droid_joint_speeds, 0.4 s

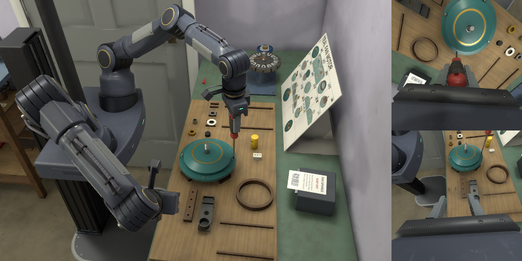R joints 50 26 9 78 15 93 -132, 389 -419 212, 1 71 -71, 100 -2 0, 50. L joints -24 65 30 47 -42 88 -108, 548 -106 201, 1 0 -100, -39 92 0, 33. Torso joints 529. Base. Camera 605 -986 958, -15 74 -66, 99 15 -6

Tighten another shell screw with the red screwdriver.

[0.00, 0.00, 0.00, 0.01, 0.00, 0.00, 0.00, 0.54, -0.03, -0.04, -0.05, -0.04, 0.07, 0.04, 0.20, 1.00, 0.000, 0.000, 0.000, 0.000]
